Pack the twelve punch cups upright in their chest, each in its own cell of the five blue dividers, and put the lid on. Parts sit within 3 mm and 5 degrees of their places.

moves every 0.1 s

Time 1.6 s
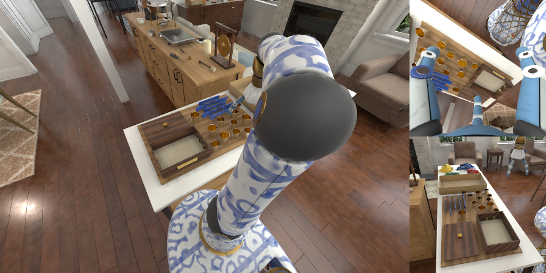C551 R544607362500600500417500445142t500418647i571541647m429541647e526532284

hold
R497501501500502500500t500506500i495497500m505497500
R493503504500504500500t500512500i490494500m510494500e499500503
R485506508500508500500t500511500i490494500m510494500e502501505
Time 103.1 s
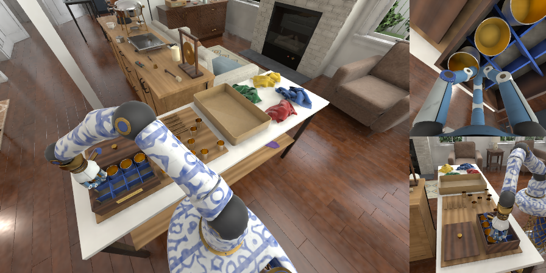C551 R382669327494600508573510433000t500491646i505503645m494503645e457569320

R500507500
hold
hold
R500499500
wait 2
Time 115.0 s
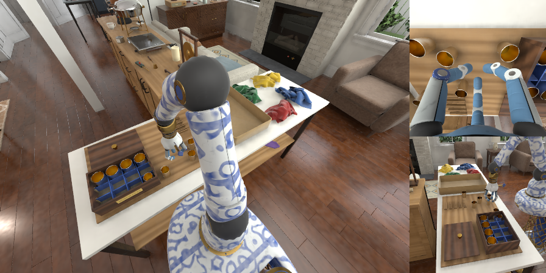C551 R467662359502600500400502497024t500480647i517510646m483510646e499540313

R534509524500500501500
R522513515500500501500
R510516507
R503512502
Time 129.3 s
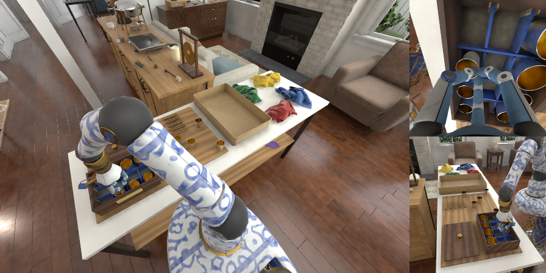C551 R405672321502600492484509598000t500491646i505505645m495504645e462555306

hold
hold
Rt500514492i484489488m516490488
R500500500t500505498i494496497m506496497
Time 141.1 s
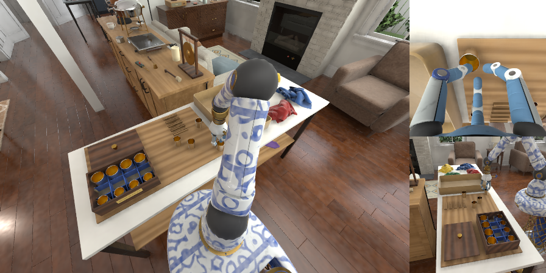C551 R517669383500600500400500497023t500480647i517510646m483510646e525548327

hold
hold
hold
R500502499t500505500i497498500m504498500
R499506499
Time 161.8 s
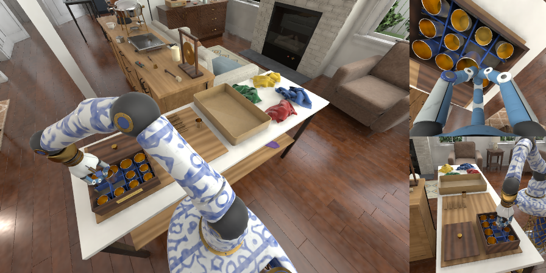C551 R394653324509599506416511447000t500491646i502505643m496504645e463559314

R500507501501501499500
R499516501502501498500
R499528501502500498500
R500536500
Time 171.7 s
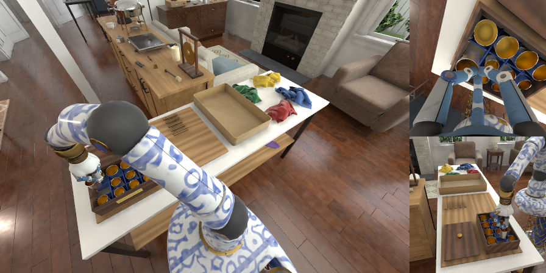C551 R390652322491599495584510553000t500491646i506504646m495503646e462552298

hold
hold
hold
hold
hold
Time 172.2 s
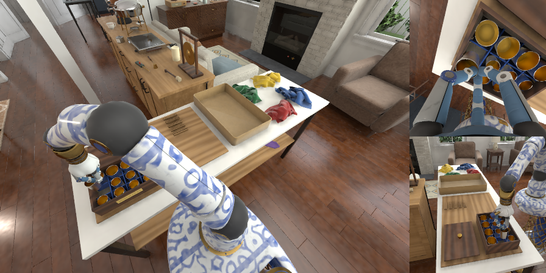C551 R389653321491599494584510553000t500491646i506504646m495503646e462552298

R501507501500500499500
R501516501
R500527501
R501535500
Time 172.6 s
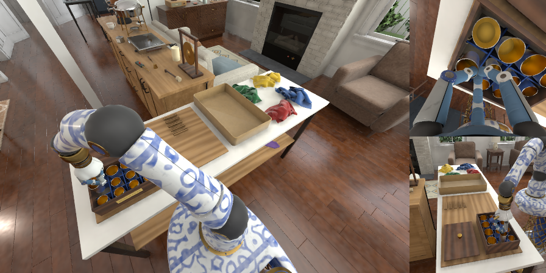C551 R390662322492600494584510553000t500491646i506504646m495503646e459555299

R500532500
R500525500
R501515500
R501507500
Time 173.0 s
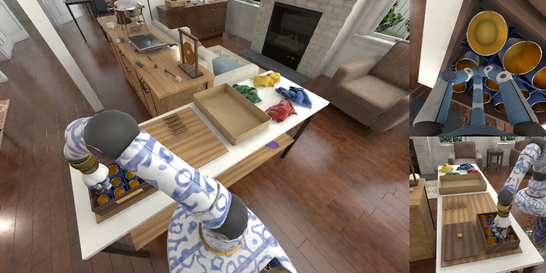C551 R390671322492600494584510553000t500491646i506504646m495503646e455560301

hold
hold
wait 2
R500500500t500513493i483490488m518488487
R499500500t500505498i494496497m506496497
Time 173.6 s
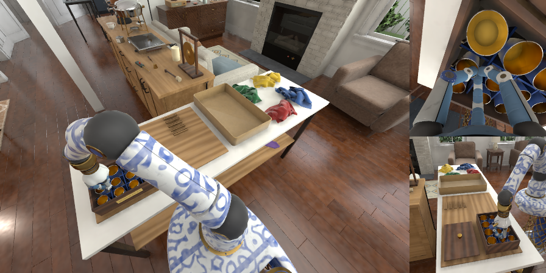C551 R390672322492600495584510553000t500491646i506504646m495503646e455560301

Rt500499500i501500500m500501500
Ri501501500m499501500
Rt500499499i501501499m499501499
R500498500t500498499i501501499m498501499
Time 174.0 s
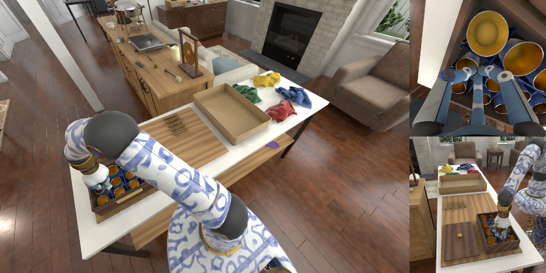C551 R389672322492600494584510553003t500489647i508505647m493505647e455560301

R500493500t500495499i505503499m494503499
R500485502t500489500i510505500m487507499
R499476509501500500500t500485501i514508501m484508500
R496472519502500500500t500485501i515508501m485508501
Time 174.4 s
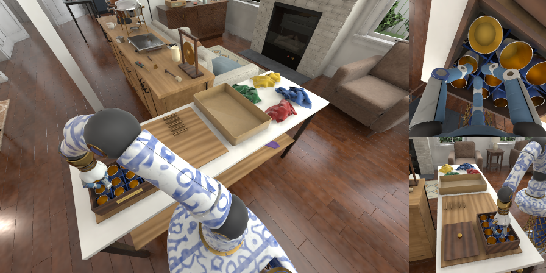C551 R389666323492600495584510553025t500478646i516510646m482511646e457558301

R492479533503500501500t500491500e503502512
R489489544504500502500
R488495550504500502500
R488497550504501502500
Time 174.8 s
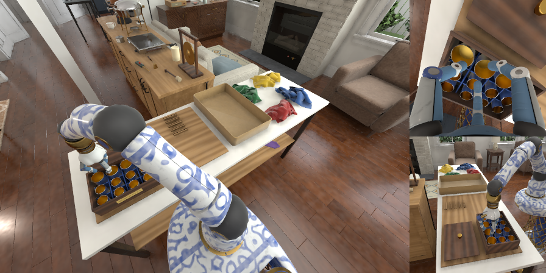C551 R385659341490599500584508553046t500469646i526515647m473515647e456562307

R488499550504501502500
R488501550505500503500
R488505550505500503500
R488508549505500503500
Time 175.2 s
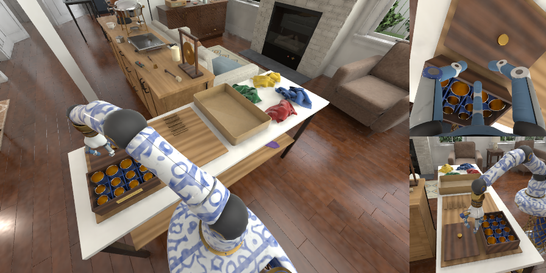C551 R380660363487599506584508553046t500469646i527515647m473516647e452573316

R489516545504501502500
R491522538504501502500
R494523525503500502500
R497520513
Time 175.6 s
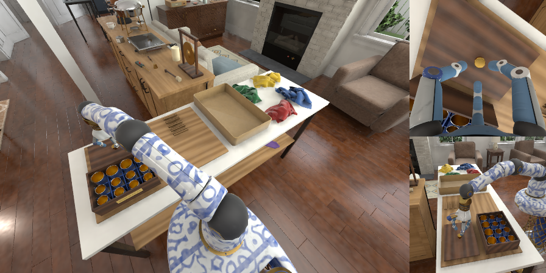C551 R376668380485598511584507553046t500469646i527515647m473516647e449590324

R498513504501500501500
R499507501
hold
hold
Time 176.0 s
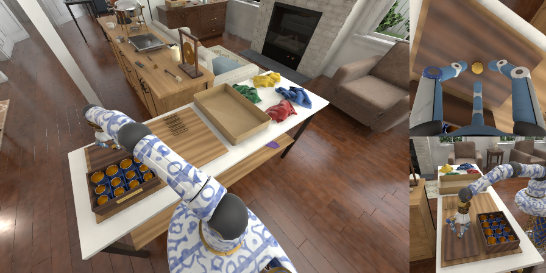C551 R375672381484598512584507553046t500469646i527515647m473516647e448593325

hold
hold
hold
R500504501t500504500i496498500m504497500
R499508501501500501500
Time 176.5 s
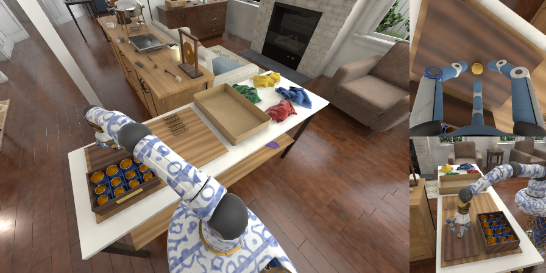C551 R375673381484598512584507553042t500471646i525514647m475514647e448593325

R499511501t500504500i496498500m505497500
R500513500t500504500i496498500m505498500
R500511500t500504500i496498500m505498500
R500506500t500504500i496497500m505498500
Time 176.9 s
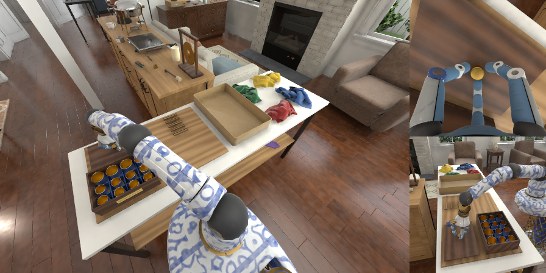C551 R375678381483598512584507553031t500476646i521512647m480512647e448595325

R500502500t500504500i496497500m505497500
Rt500504500i496497500m505497500
Rt500504500i495498500m500499500
Rt500501500i499500500m502499499
R500499500t500512494i484491491m518490490
R500498500t500522488i473484481m530483480
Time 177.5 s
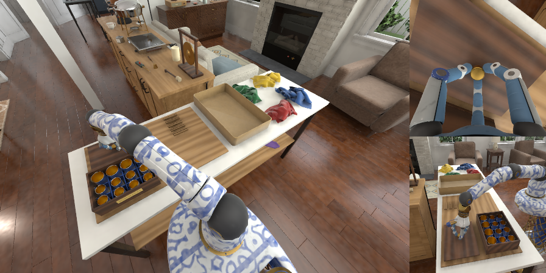C551 R375678381483598513584507553023t500480646i517509647m483510647e448595325

R500492500t500523487i471483479m531482478
R500482500t500526485i468482475m533481474
R501468499t500528483i465481471m535479470
R503457496t500531480i462479466m538478465
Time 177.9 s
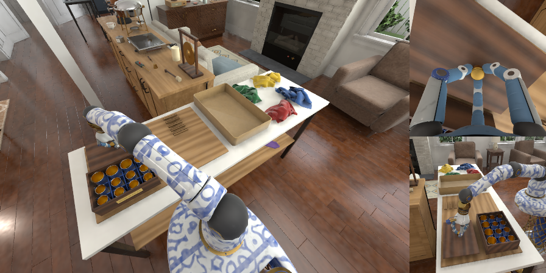C551 R375671381483598513584507553020t500481646i516509646m485509646e448591325

R507452489m538478466
R512456480i463479467
R519473469
R526489460
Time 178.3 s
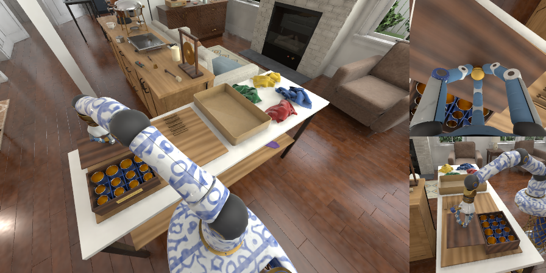C551 R380655373483598513584508553020t500482645i516509646m485509646e454572318

R529497456
R529498455e522462476
R528499456
R528499456
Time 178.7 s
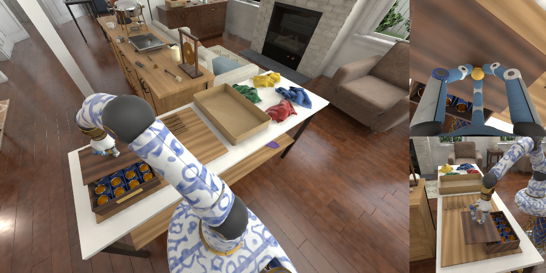C551 R392655353483598513584508553020t500482645i516509646m485509646e464554306

R527498457
R525499460
R520500469
R514500478
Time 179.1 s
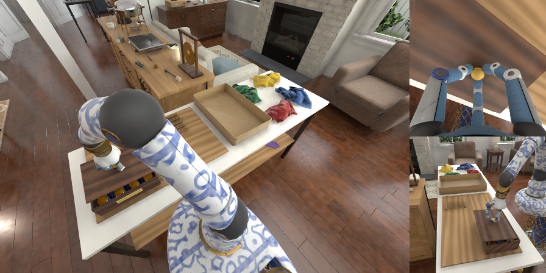C551 R403655337483598513584508553020t500482645i516509646m485509646e471545297

R508501488
R503501495
R501500499
hold
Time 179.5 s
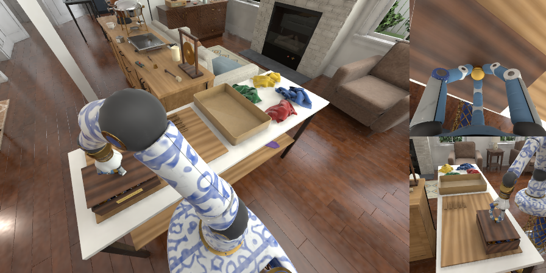C551 R405655333483598513584508553020t500482645i516509646m485509646e473544295

hold
hold
hold
R500502500499499499500
R499506499
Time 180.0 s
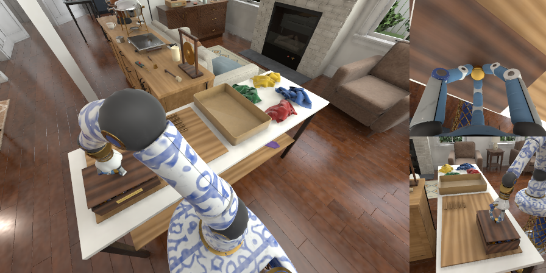C551 R405657333484598511584507554020t500482645i516509646m485509646e472545296

R499506500499499500500
R500503500
R503501499
R504500498
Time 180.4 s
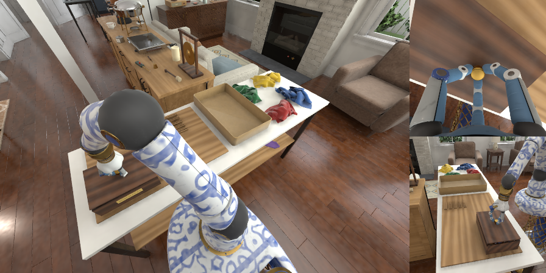C551 R405659333484598511584508554020t500482645i516509646m485509646e471545296

R503500499500500499500
R501502500499500498500
R499503501499500498500
R499503501499500498500
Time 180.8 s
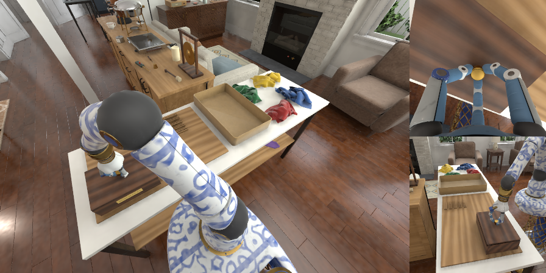C551 R406660333487599510584506554020t500482645i516509646m485509646e470546297

hold
hold
hold
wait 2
R500500500t500516492i478487486m522487486
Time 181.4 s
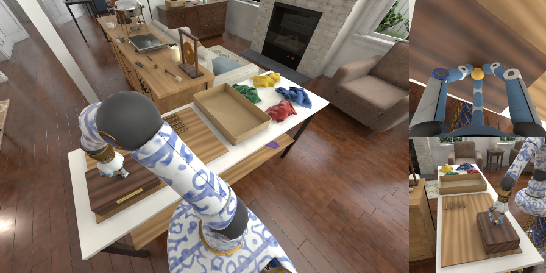C551 R406660333487599509584506554020t500482645i516509646m485509646e469547297

Rt500501500i499500500m501500500
Rt500499500i501500500m499500500
Rt500499500i501501500m499501500
Rt500499499i501500499m499500499
R500499500t500498499i501501499m499501499
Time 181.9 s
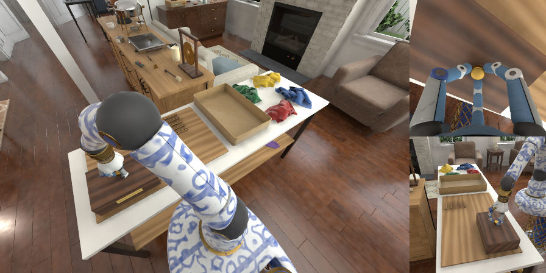C551 R405661333487599509584506554026t500479646i518511646m482511647e469547297

R500494500t500490500i508505500m491505499
R500487500500500499500t500485501i513508500m487507500
R501475499t500482501i516509500m484509500
R502465499499500499500i513507500m487507500
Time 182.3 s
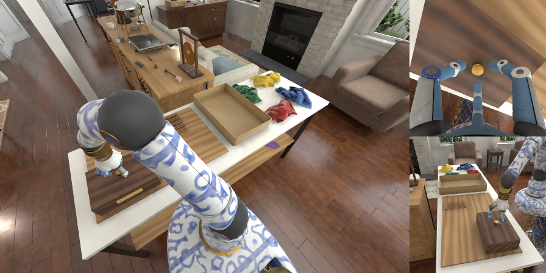C551 R406654333488599509584505554053t500464646i530517646m471517646e472545296

R507459497498500497500
R511458495496500495500m496502500
R514461493495500493500t500499500
R514466493495500493500
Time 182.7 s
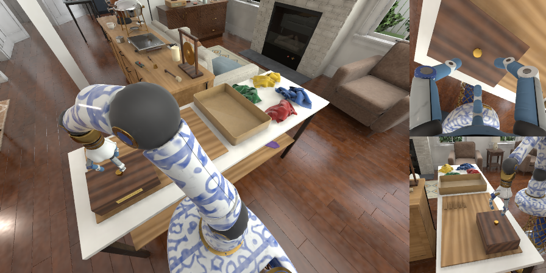C551 R410637331494600504584503554069t500458646i537521646m463521646e479540293

R511475495496500494500
R508485496497500496500
R504493498
hold
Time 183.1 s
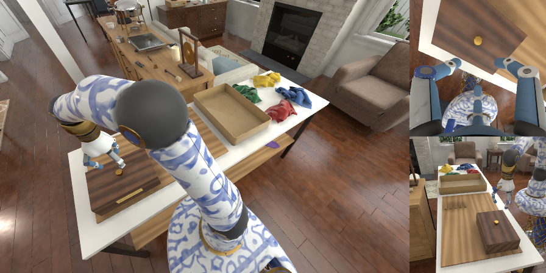C551 R414629329499600500584500554070t500457646i537521646m463521646e482539292

R500500500500500499500
hold
hold
hold
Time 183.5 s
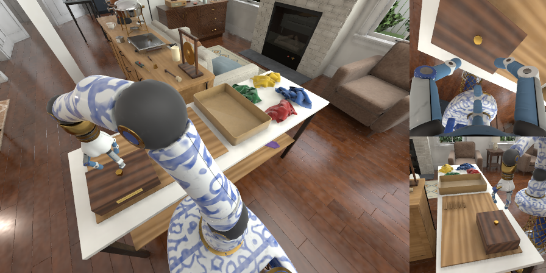C551 R414629329500600500584500554070t500457646i537521646m463521646e481539293

hold
hold
hold
hold
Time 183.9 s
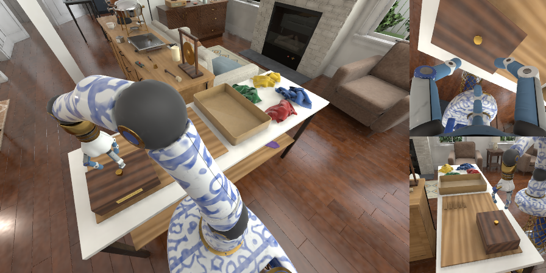C551 R414629329500600500584500554070t500457646i537521646m463521646e481539293

hold
hold
hold
hold
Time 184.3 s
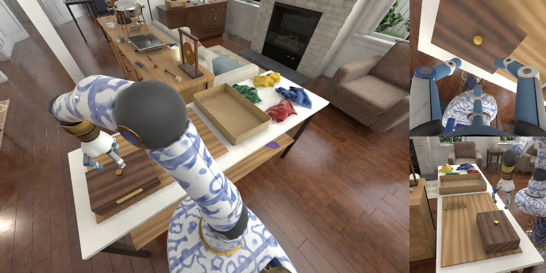C551 R414629329500600500584500554070t500457646i537521646m463521646e481539293

done
